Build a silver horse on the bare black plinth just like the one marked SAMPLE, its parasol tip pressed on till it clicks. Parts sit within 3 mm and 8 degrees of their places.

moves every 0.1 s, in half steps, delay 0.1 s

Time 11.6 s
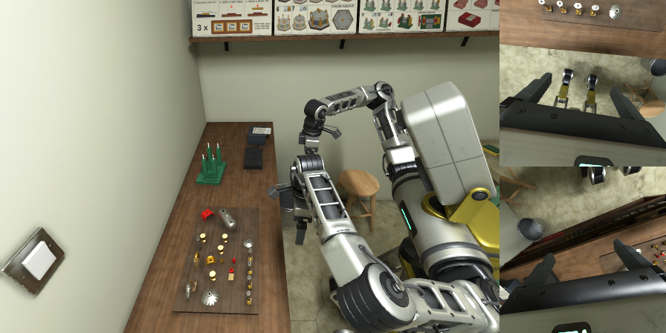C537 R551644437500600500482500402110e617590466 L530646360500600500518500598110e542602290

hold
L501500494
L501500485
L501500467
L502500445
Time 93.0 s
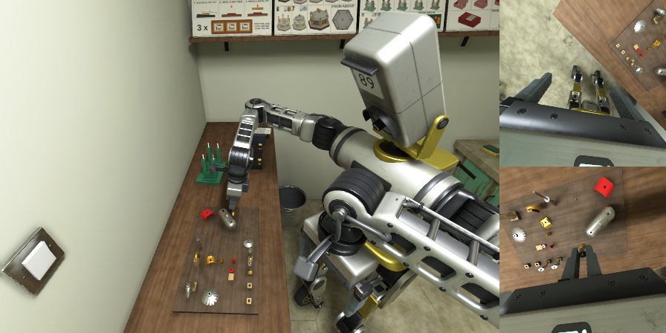C537 R477662401483599500504501600013e504603471 L529615304500600500453500588110e585575260

R499482606
R501482607
R503486608
R504486606502502501500e591516542
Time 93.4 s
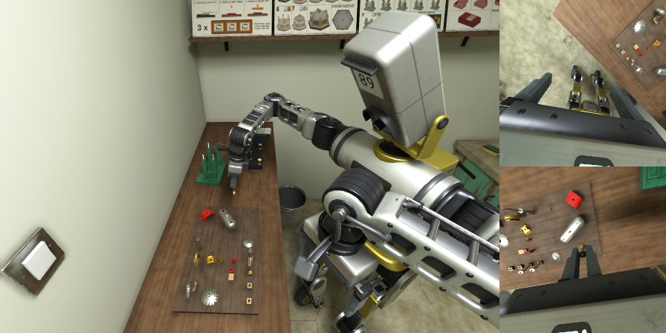C537 R477658425483599500504501600013e523604487 L529615304500600500453500588110e585575260

R504488606e585522531
R505488607
R508490606
R512492608
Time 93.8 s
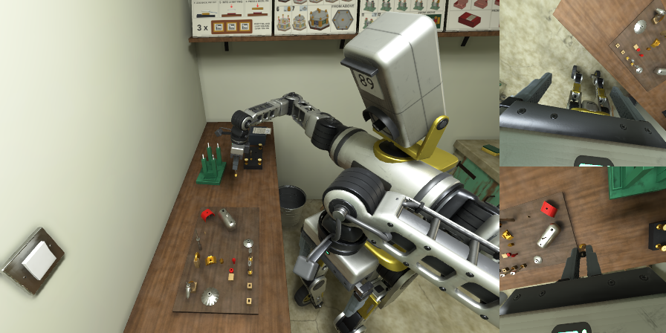C537 R478655449483598500505501600013e543608495 L529615304500600500453500588110e585575260

R512494608e564512507
R512496608e556514503
R513496609e547508501
R516498608e545506500
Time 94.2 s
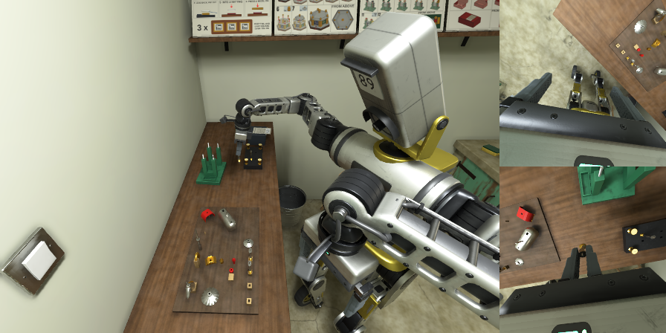C537 R481654473483599500505501600013e558610496 L529615304500600500453500588110e585575260

R520502605e537506498
R522506604500502500500e532502498
R527512604e530504497
R530520602e526504497
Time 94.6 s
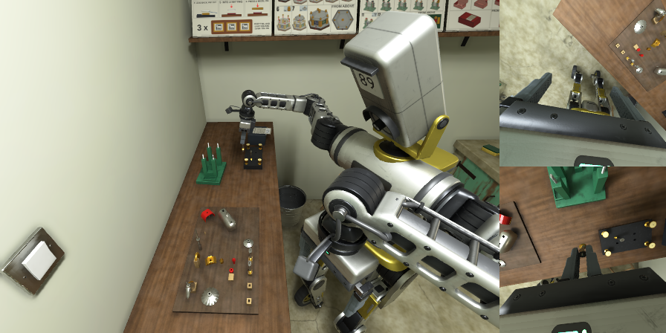C537 R486654497483599500506501600013e566611496 L529615304500600500453500588110e585575260

R537532594e524508496
R542548583e525516494
R540570560e526520493
R534586535e524524492
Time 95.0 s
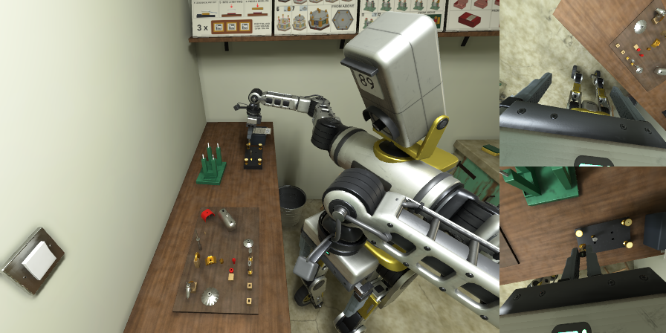C537 R494661517483599500506501600013e572614495 L529615304500600500453500588110e585575260

R525582517e517524493
R515568505e510522494
R509550500e504518495
R506534501
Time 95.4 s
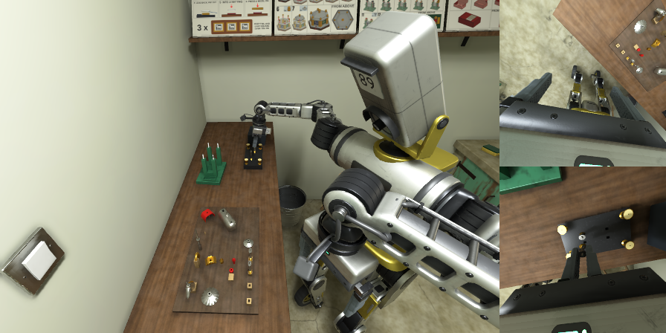C537 R500679522483599500506501600013e575619493 L529615304500600500453500588110e585575260

R504516500
R501504498
hold
hold
